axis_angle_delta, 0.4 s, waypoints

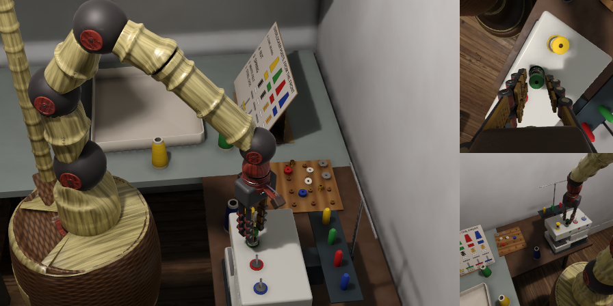R 367 -275 274, 0 1 -100, 97 22 0, 32. Base. Camera -168 -1185 1521, 33 65 -69, 89 -46 0

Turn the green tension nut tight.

position: 0.1 0.0 0.0; rotation: 0.00 -0.01 1.00 24.4
base: 0.0 0.0 0.0
